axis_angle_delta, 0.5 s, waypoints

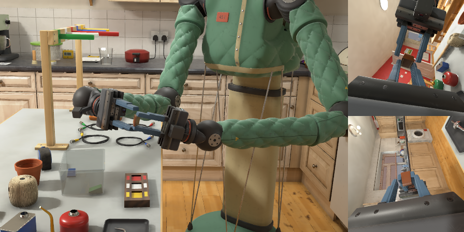R 939 167 247, 12 99 -5, 16 -7 -98, 44. L 940 196 243, 81 -52 27, 21 -17 -96, 26. Camera 1693 887 529, -77 -59 -26, -61 79 2

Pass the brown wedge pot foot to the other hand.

right position: 0.0 -0.1 0.0; rotation: -0.69 0.06 -0.72 0.1; gripper: 0.0
left position: 0.0 -0.1 0.0; rotation: 0.66 0.69 -0.28 0.8; gripper: 0.0
